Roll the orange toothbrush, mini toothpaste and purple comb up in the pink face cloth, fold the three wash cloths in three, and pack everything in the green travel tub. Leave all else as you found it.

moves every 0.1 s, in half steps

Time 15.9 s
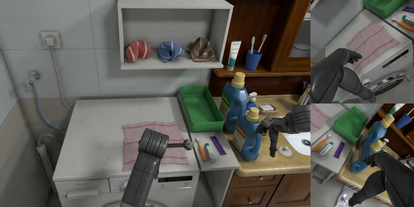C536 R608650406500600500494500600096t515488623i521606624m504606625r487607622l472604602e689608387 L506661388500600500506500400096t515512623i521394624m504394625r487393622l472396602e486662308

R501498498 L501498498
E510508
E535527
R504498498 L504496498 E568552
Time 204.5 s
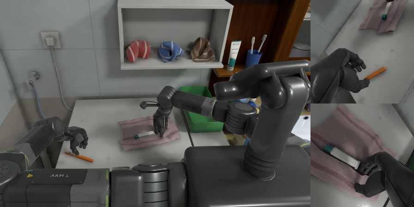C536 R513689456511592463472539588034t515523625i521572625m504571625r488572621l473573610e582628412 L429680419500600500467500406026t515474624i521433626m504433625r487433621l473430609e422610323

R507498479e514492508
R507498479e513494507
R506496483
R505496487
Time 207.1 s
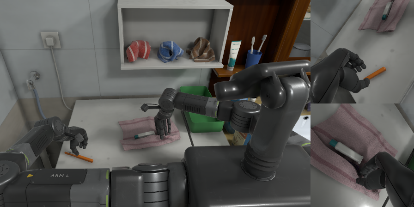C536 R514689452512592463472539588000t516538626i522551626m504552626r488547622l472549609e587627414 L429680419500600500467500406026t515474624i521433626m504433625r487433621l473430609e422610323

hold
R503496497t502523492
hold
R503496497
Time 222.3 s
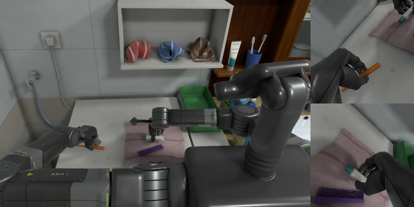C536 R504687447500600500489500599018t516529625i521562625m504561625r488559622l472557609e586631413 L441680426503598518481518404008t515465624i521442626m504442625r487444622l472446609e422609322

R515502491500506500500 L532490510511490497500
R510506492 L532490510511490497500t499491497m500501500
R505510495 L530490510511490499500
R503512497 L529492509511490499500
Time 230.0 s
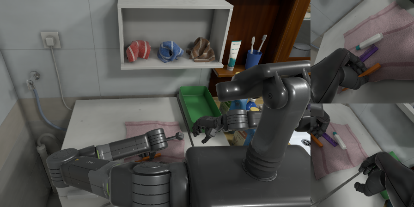C536 R555673434491599512440485578029t515525625i521569625m504569625r488570622l472571609e654627409 L501691422500600500535500406008t515466625i521443626m504442624r487444622l472446609e437646368

hold
hold
hold
hold
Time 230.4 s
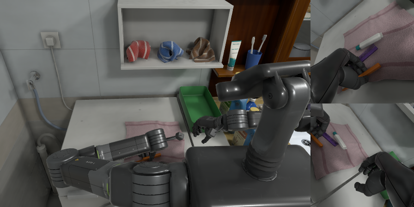C536 R555673434491599512440485578029t515525625i521569625m504569625r488570622l472571609e654627409 L501691422500600500535500406008t515466625i521443626m504442624r487444622l472446609e437646368

L501500502
L501500504500504500500
L502498509500508500500
L501498513500510500500
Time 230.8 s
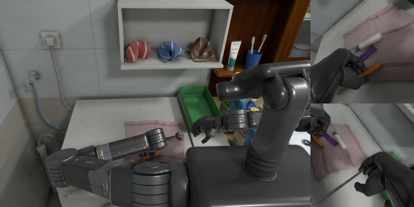C536 R555673434491599512440485578029t515525625i521569625m504569625r488570622l472571609e654627409 L501691423500600500532500405008t515466625i521443626m504442624r487444622l472446609e437646368

L500500515500510500500
L500500516500510500500
L502500517500510500500e499488504
L502498515500512500500
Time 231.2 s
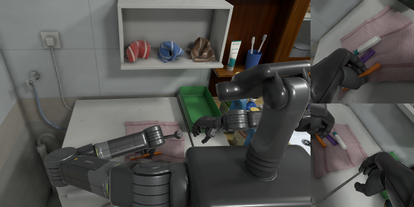C536 R555673434491599512440485578029t515525625i521569625m504569625r488570622l472571609e654627409 L501691427500600500525500403008t515466625i521443626m504442624r487444622l472446609e436644368

L504500516500512500500
L505500514502512501500
L507498514502512501500
L507500514500512500500
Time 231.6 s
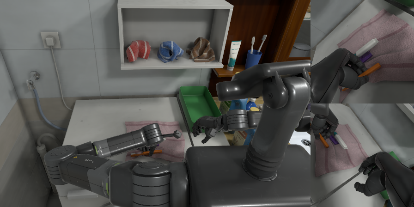C536 R555673434491599512440485578029t515525625i521569625m504569625r488570622l472571609e654627409 L502691430499600500516500401008t515466625i521443626m504442624r487444622l472446609e436643368

L509500515501512498500
L509500513500510500500
L508500510500508500500
L507500506
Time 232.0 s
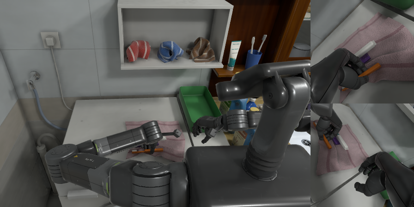C536 R555673434491599512440485578029t515525625i521569625m504569625r488570622l472571609e654627409 L503691433500600500509500400008t515466625i521443626m504442624r487444622l472446609e436643369

L503500503500502500500
hold
hold
hold
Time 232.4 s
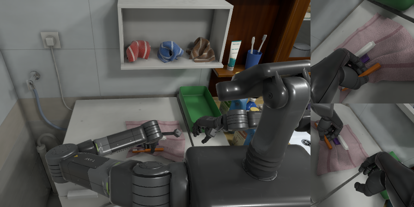C536 R555673434491599512440485578029t515525625i521569625m504569625r488570622l472571609e654627409 L504691433500600500508500400008t515466625i521443626m504442624r487444622l472446609e436643369

L499500496
L498500491500496500500
L498500485500492500500
L497500481500490500500
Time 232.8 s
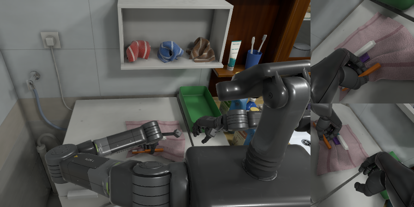C536 R555673434491599512440485578029t515525625i521569625m504569625r488570622l472571609e654627409 L503691432500600500510500401008t515466625i521443626m504442624r487444622l472446609e436643369

L496500476500490500500
L496500476500490500500
L496498476500488500500
L496498476500488500500
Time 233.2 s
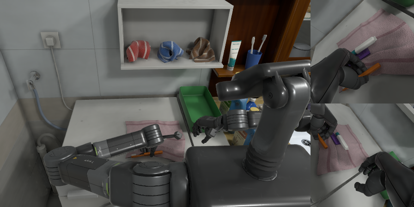C536 R555673434491599512440485578029t515525625i521569625m504569625r488570622l472571609e654627409 L502691427500600500518500402008t515466625i521443626m504442624r487444622l472446609e436643367

L496500474500488500500
L498498477501490502500
L500490485
L502484494502498501500
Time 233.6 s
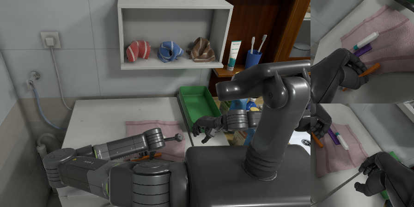C536 R555673434491599512440485578029t515525625i521569625m504569625r488570622l472571609e654627409 L502691423500600501524501403008t515466625i521443626m504442624r487444622l472446609e435644366

L502478499504502501500
L502476501504504501500
L501476502504504501500
L502478501504504501500
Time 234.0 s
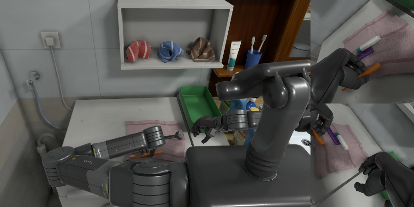C536 R555673434491599512440485578029t515525625i521569625m504569625r488570622l472571609e654627409 L502686424499600503523503403008t515466625i521443626m504442624r487444622l472446609e435643366

L502484501
L502488501502502501500
hold
hold
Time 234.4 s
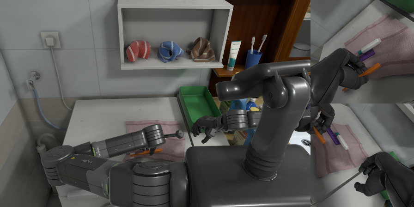C536 R555673434491599512440485578029t515525625i521569625m504569625r488570622l472571609e654627409 L502684424499600505521505402008t515466625i521443626m504442624r487444622l472446609e435642366

hold
L496498501
L486498505500502500500
L471498509
L459498514498502499500
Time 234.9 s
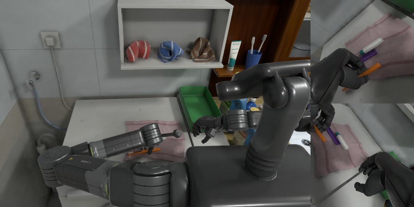C536 R555673434491599512440485578029t515525625i521569625m504569625r488570622l472571609e654627409 L500684425499600505520505402008t515466625i521443626m504442624r487444622l472446609e433640364

L453498515498504499500e476468467
L450496518498504499500
L450496518498504499500
L450498518498504499500
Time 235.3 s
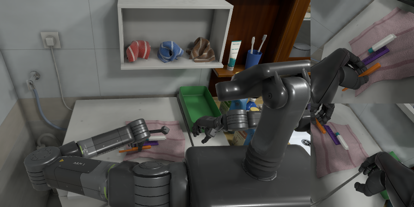C536 R555673434491599512440485578029t515525625i521569625m504569625r488570622l472571609e654627409 L488684429500600503517503402008t515466625i521443626m504442624r487444622l472446609e428634357

L450498518498504499500
L450498518498504499500
L452498517500504500500
L452498517500504500500
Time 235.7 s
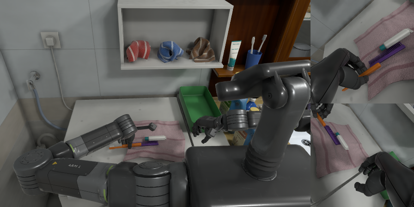C536 R555673434491599512440485578029t515525625i521569625m504569625r488570622l472571609e654627409 L477684433500600501514501401008t515466625i521443626m504442624r487444622l472446609e425630351

L452500517498504499500
L454502517
L465516516499502502500
L478528513
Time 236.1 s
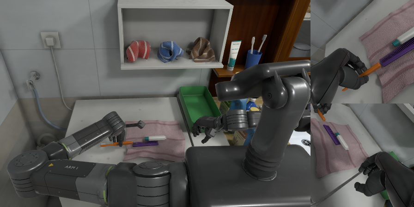C536 R555673434491599512440485578029t515525625i521569625m504569625r488570622l472571609e654627409 L468686436500600500512500401008t515466625i521443626m504442624r487444622l472446609e424629348

L490528508500500500500
L497518505
L499508502
hold
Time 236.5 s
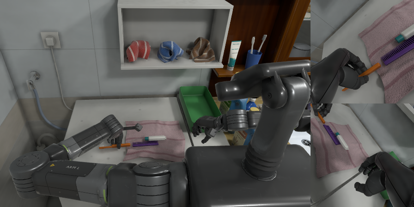C536 R555673434491599512440485578029t515525625i521569625m504569625r488570622l472571609e654627409 L466691438500600500512500401008t515466625i521443626m504442624r487444622l472446609e425630348

hold
hold
L504498499
L508498500
L515498500
